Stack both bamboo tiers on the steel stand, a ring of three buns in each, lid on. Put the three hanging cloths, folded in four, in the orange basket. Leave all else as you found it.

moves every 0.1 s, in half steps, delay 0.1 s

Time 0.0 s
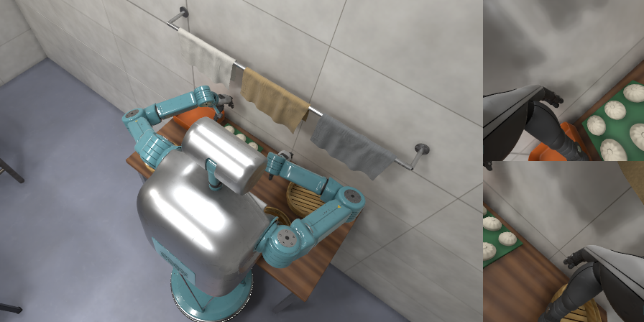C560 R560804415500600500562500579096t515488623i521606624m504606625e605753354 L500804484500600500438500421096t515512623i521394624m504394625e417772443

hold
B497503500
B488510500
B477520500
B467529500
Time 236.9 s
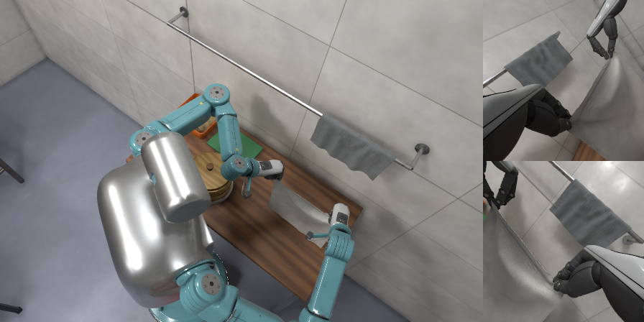C560 R599771350512595528539469587000t515541625i523548625m504548626e557757254 L552771387535593513413538468000t513457624i522451625m503453626e495735444

hold
hold
R504504506 L502504506
R507512510 L505510510
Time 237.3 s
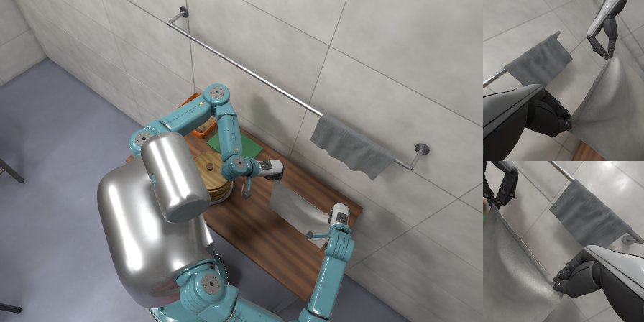C560 R599772351512595528539469587000t515541625i523548625m504548626e557758254 L552772388535593513413538468000t513457624i522451625m503453626e494735445

R509522515 L507514518
R511526519 L511518521
R513526523 L513520521
R515526523 L513520523
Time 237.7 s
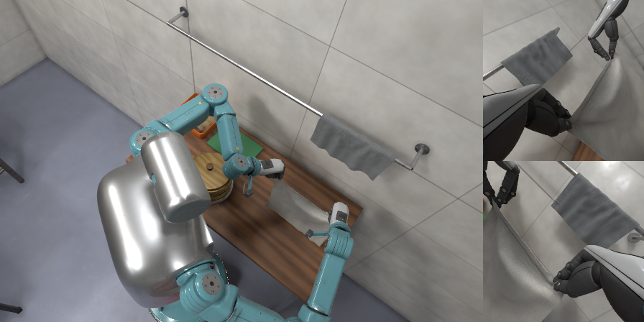C560 R601778355512595528539469587000t515541625i523548625m504548626e558760257 L555776392535593513413538468000t513457624i522451625m503453626e492738447

R517526523 L515522523
R519524523 L517522523e487506511
R519524523 L520522525e487502511
R519524523 L520522527
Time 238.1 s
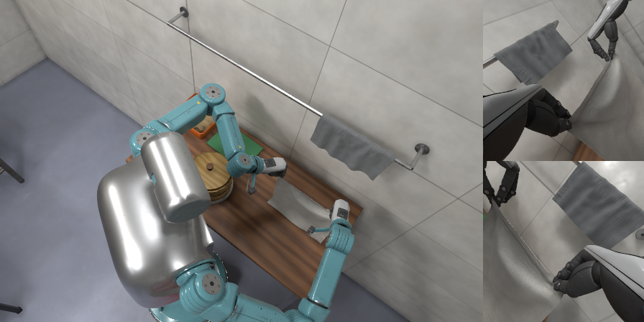C560 R604782359512595528539469587000t515541625i523548625m504548626e558763263 L558780396535593513413538468000t513457624i522451625m503453626e489739449

R517524523 L518524527
R517524523 L518524525
R517524521 L517524523
R517524519 L517526523
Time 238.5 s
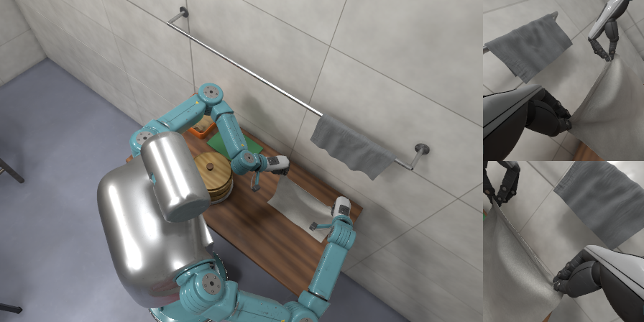C560 R608788364512595528539469587000t515541625i523548625m504548626e559764269 L561786401535593513413538468000t513457624i522451625m503453626e487742451

R517526519 L517526523
R517528521 L517526523
R517528521 L517524523
R517526521 L517526523
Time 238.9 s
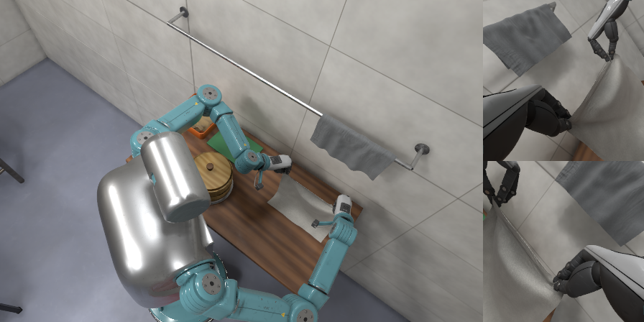C560 R612793369512595528539469587000t515541625i523548625m504548626e559766274 L565791405535593513413537468000t513457624i522451625m503453626e485745451

R517526521 L517526523
R517526521 L518524525e494504504
R517526521 L518526525
R517526521 L518524525
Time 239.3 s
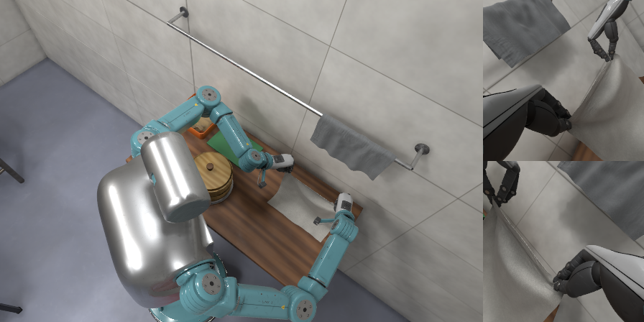C560 R615799373512595528539469587000t515541625i523548625m504548626e559767281 L569797410535593513413538468000t513457624i522451625m503453626e485747452

R517526521 L515526523
R517526519 L515526523
R517526519 L517526523
R515528517 L515528523
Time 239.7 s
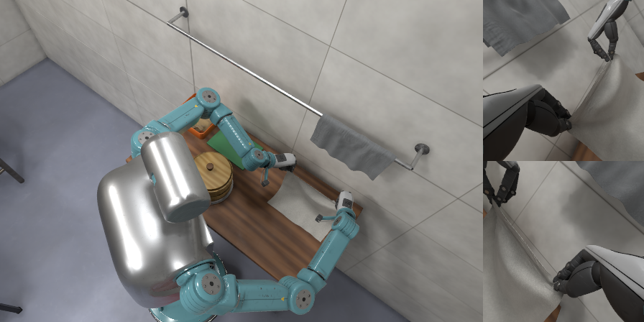C560 R619805378512595528538469587000t515541625i523548625m504548626e559768288 L572803414535593513413538468000t513457624i522451625m503453626e484750452

R513530517 L513530521
R513530515 L513528519
R513530513 L513528517e502506496
R511526511 L511526513
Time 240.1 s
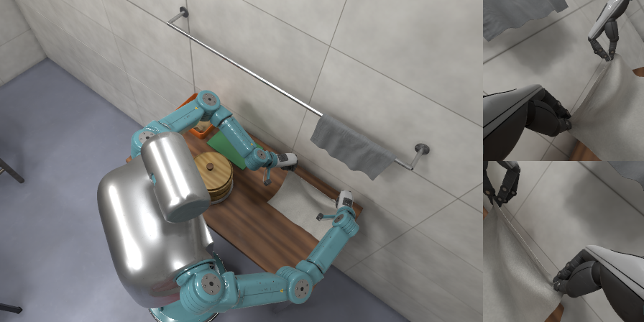C560 R622812382512595528538469587000t515541625i523548625m504548626e558768295 L575810418535593513413538468000t513457624i522451625m503453626e484752451

R509520509 L509518511
R506516508 L504514508
L502508506
hold
